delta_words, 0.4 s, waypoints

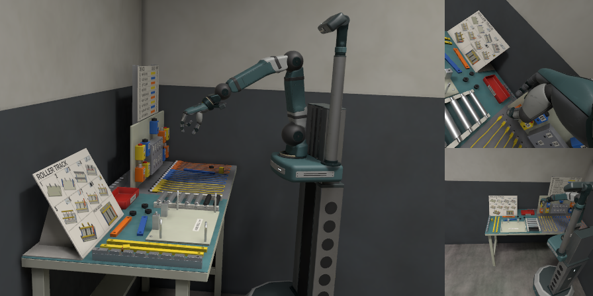R -138 322 2014, -21 98 -7, -94 -22 -24, 19, tips 15 23 124, 16 70 125, 6 44 74. Base. Camera 628, 1 19 98, 100 -4 0

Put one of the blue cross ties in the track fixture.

R left 21 down 38 away 101 cw 11 tipleft 2 open 1t500499500i500501500m500500500 B500500500
